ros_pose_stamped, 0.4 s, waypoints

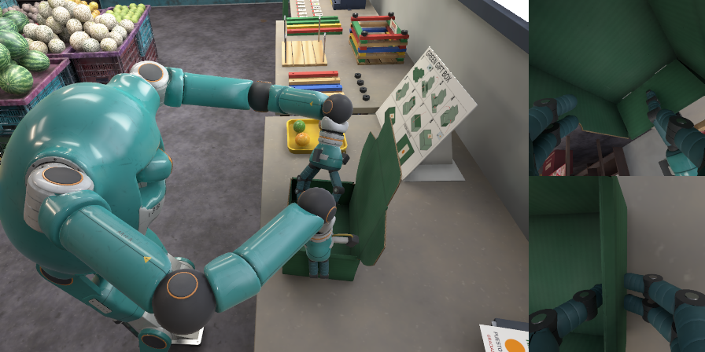R 564 -124 49, 7 19 -98, 2 -98 -19, 11, tips 0 -16 144, 12 13 144, -12 12 144. L 551 11 124, -17 -52 -84, 70 -66 27, 77, tips 0 48 145, 12 -47 146, -12 -46 147. Base. Camera 535 -711 790, -12 77 -63, 99 12 -4
right_pose: {position: {x: 0.5639, y: -0.1238, z: 0.0486}, orientation: {x: -0.995, y: -0.009, z: -0.035, w: 0.093}}
right_gripper: {position: 0.0107}
right_thumb: {thumb_x: 0.0000, thumb_y: -0.0157, thumb_z: 0.1444}
right_index: {index_x: 0.0115, index_y: 0.0126, index_z: 0.1439}
right_middle: {middle_x: -0.0115, middle_y: 0.0118, middle_z: 0.1436}
left_pose: {position: {x: 0.5514, y: 0.0113, z: 0.1240}, orientation: {x: 0.895, y: 0.345, z: -0.178, w: 0.220}}
left_gripper: {position: 0.0773}
left_thumb: {thumb_x: 0.0000, thumb_y: 0.0481, thumb_z: 0.1453}
left_index: {index_x: 0.0115, index_y: -0.0465, index_z: 0.1464}
left_middle: {middle_x: -0.0115, middle_y: -0.0461, middle_z: 0.1467}
base: {forward: 0.0000, left: 0.0000, turn_left: 0.000}

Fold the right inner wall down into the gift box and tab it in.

right_pose: {position: {x: 0.5639, y: -0.1238, z: 0.0486}, orientation: {x: -0.995, y: -0.009, z: -0.035, w: 0.096}}
right_gripper: {position: 0.0005}
right_thumb: {thumb_x: 0.0000, thumb_y: 0.0107, thumb_z: 0.1304}
right_index: {index_x: 0.0115, index_y: -0.0040, index_z: 0.1369}
right_middle: {middle_x: -0.0115, middle_y: -0.0046, middle_z: 0.1364}
left_pose: {position: {x: 0.5555, y: -0.0001, z: 0.1328}, orientation: {x: 0.816, y: 0.421, z: -0.275, w: 0.285}}
left_gripper: {position: 0.0777}
left_thumb: {thumb_x: 0.0000, thumb_y: 0.0478, thumb_z: 0.1453}
left_index: {index_x: 0.0115, index_y: -0.0469, index_z: 0.1464}
left_middle: {middle_x: -0.0115, middle_y: -0.0456, middle_z: 0.1473}
base: {forward: 0.0000, left: -0.0001, turn_left: 0.000}
